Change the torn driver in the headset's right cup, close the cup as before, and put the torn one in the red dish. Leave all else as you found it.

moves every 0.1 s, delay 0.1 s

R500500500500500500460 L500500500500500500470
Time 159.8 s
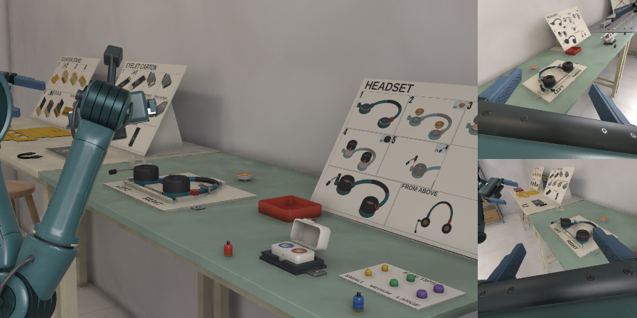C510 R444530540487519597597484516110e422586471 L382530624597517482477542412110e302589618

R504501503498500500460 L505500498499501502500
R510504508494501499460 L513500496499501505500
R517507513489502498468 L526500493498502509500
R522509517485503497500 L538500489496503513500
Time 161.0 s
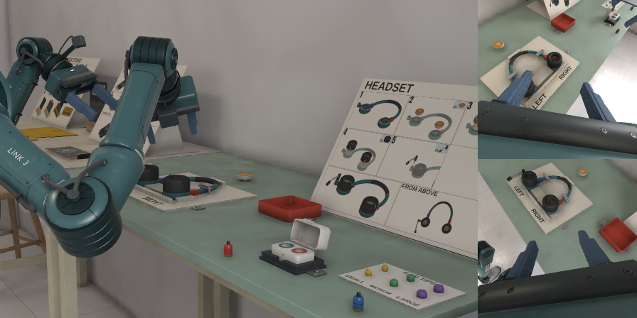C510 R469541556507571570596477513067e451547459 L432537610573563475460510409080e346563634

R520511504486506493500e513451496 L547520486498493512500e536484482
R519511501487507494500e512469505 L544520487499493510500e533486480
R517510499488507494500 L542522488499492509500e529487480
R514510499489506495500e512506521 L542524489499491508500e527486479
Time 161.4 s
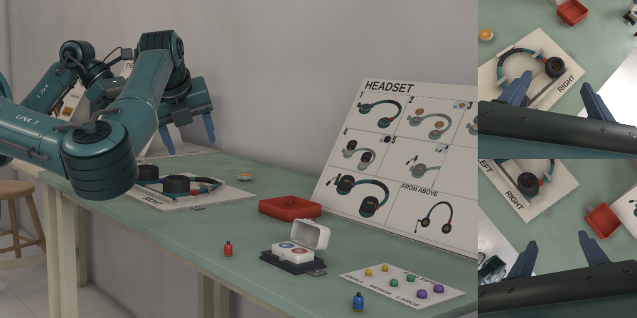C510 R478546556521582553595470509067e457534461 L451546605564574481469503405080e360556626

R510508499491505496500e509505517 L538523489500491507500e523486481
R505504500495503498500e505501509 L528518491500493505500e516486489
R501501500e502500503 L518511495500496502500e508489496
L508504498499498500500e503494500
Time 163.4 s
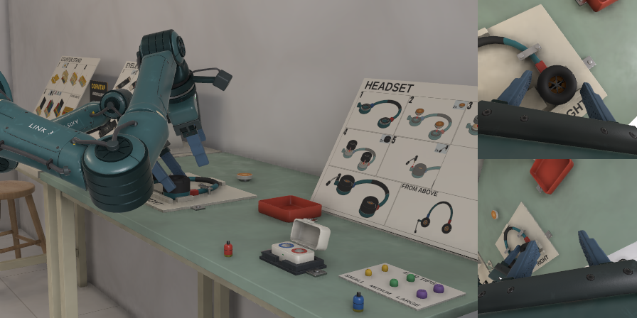C510 R480548556526586545513543411067e459540468 L466573601560579488480500402080e364558619

L500499500500500500470
R500500500500500500500
hold
hold
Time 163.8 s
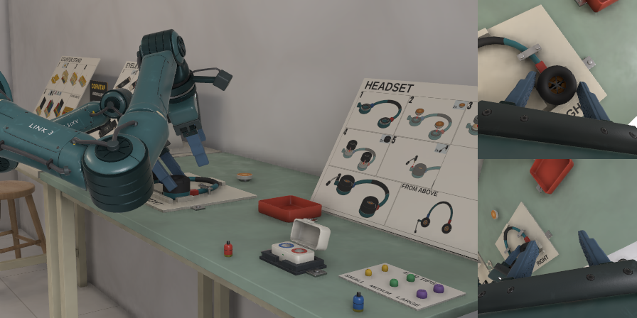C510 R480548556526586545513543411067e459540468 L466573601560579488480500402059e364558619

hold
hold
R500500500501503501500 L500500499500500500491
R500500500505515508500 L500498499
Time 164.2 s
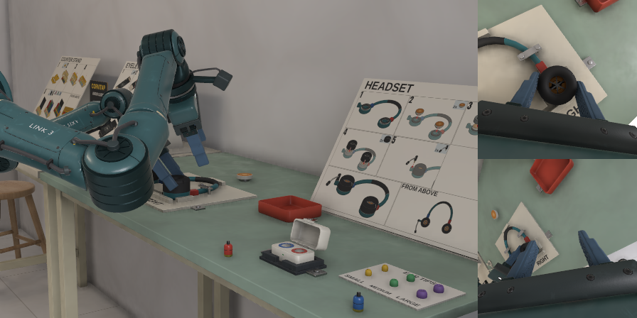C510 R480548556526585545511543411067e459540468 L466573601560579488480500402058e364558619

R500500500509528515500 L500495499
R500500500511534517500 L500491499
R499500500511535518500e500510505 L500489500
R500501500511535518500 L500491501
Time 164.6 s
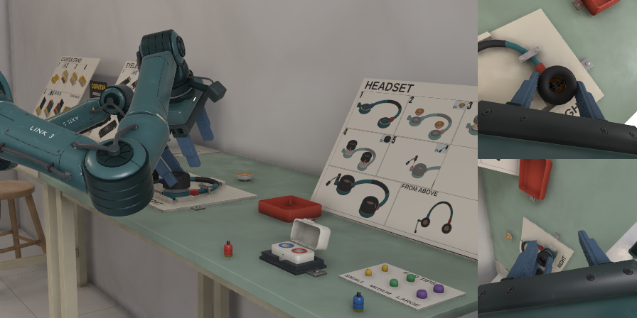C510 R480548556526585545459552425067e459543469 L466570601560579488480500402058e365557619

R500501500511535518500 L500491500
R500500500511535518500 L500490500
R500500500510533517500 L500491500
R500500500507521511500
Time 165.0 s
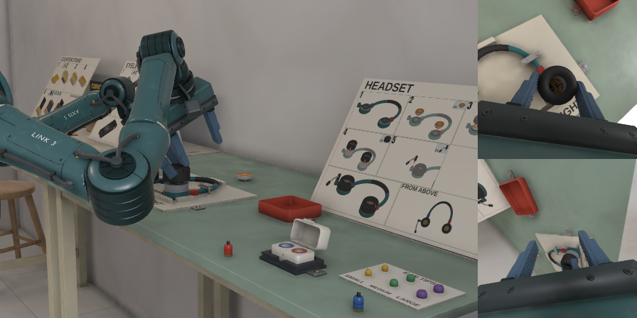C510 R480548556526586545417543466067e459546472 L466566601560579488480500402058e366555620

L500499500
hold
hold
L497493503
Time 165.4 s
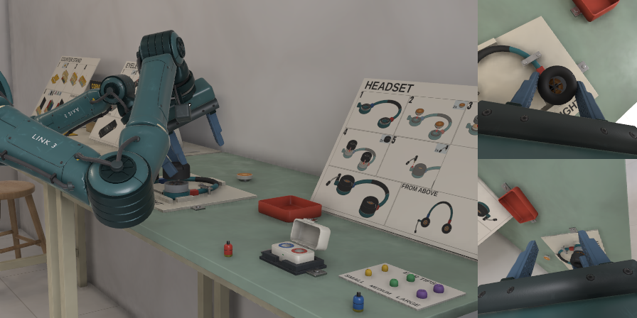C510 R480548556526585545413541472067e459546472 L466566601560579488480500402058e366554620

R500500501499500500500 L493485507e498498504
R498502506497500501500 L485478515500499500500
R496505514495499503500e509497519 L477476522500498500500
R492508524492498505500e513494530 L469480529500496500500
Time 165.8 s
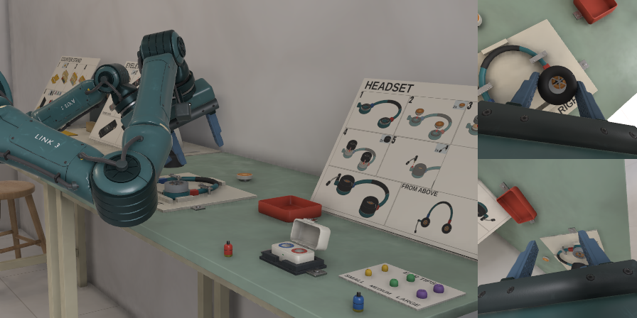C510 R479549559524588541413538470067e461546476 L460557607560579489482500402058e363553624

R489511532489498507500e515492543 L464487533500495501500
R486512537487498507500e515486550 L463492536500494501500
R486513539486498507500e512482551 L462493536500494500500
R486513540486498508500e508479551 L462493536500494500500
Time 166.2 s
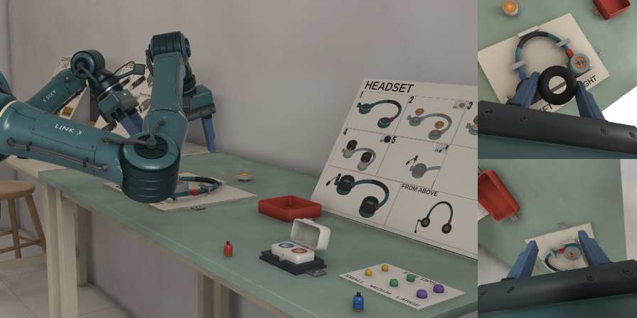C510 R474554575513596524410522461067e467541497 L444552622561579494490500400058e352556634

R486513540486498508500e504478550 L463493535500494501500
R486513538487498507500e500477549 L464493534500494501500
R487514536488498506500e497476543 L467494531500495500500
R490514531492498504500e496478533 L475495524500496500500
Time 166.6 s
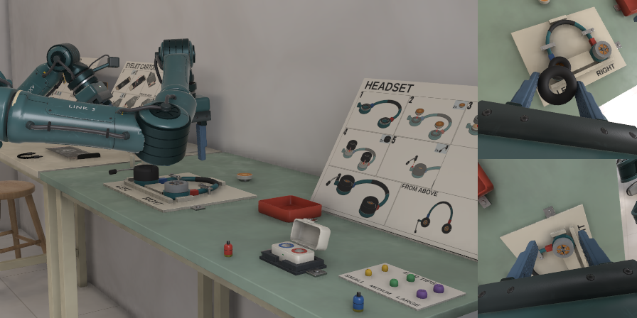C510 R468560591502600504410504456067e468530518 L428549637561579500499500400058e339558641

R493514526496499502500e494490525 L484497515500497501500
R495513519499500501500e495498517 L493497507
R496511514e496503512
R498507507e498504506
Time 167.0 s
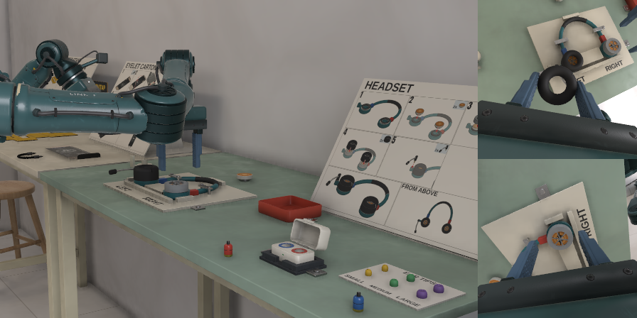C510 R465566600500600500410500455067e465528527 L424548641561579501501500400058e336558643

L500499500
hold
hold
R498506502 L500501500
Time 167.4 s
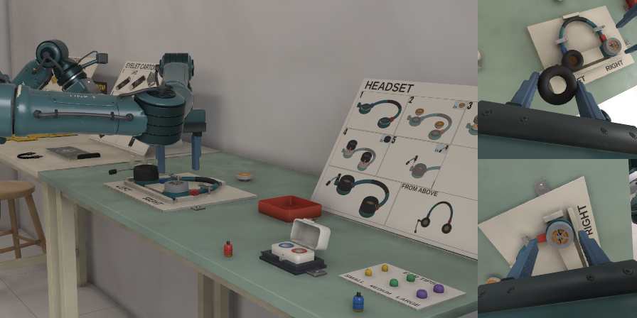C510 R465566601500600500411500455067e465528527 L424548641561579501501500400058e336557643

R496511503
R496515503
R498516502
R499516501
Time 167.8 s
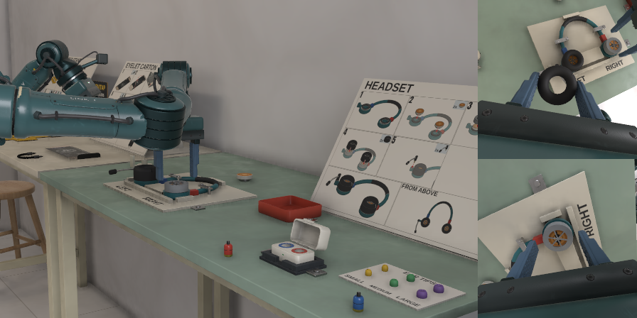C510 R464572602500600500411500455067e465531528 L424548641561579501501500400058e336557643

R499513501
R500507500
R500502500
hold
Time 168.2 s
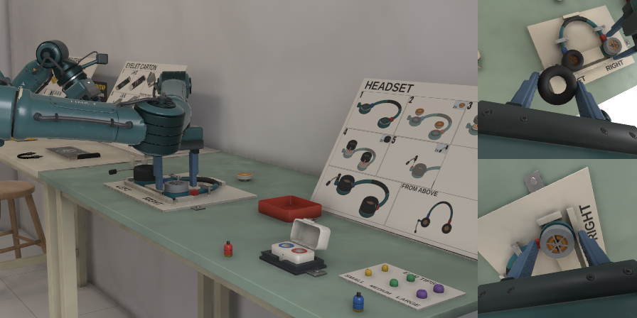C510 R463576602500600500411500455067e465533528 L424548641561579501501500400058e336557643

hold
R500500500500500500478
hold
hold
hold
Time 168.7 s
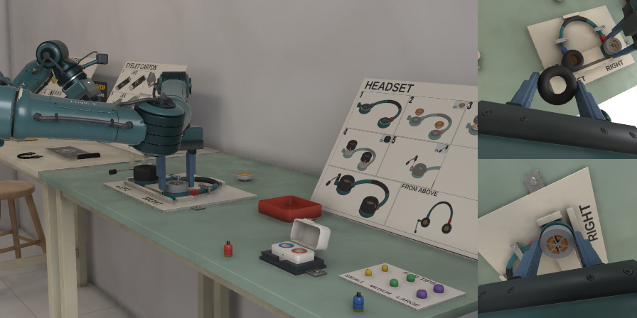C510 R463576602500600500411500455051e465533528 L424548641561579501501500400058e336557643

hold
hold
R500500500500488500493
R500500500500466500504
R500500500499451500500
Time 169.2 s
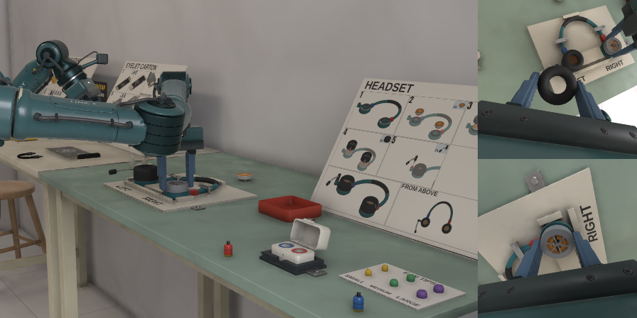C510 R464576602500600500417500444051e465532528 L424548641561579501501500400058e336557643

R500500500499446500500
R500500500499446500500
R500500500499447500500
R500500500499446500500
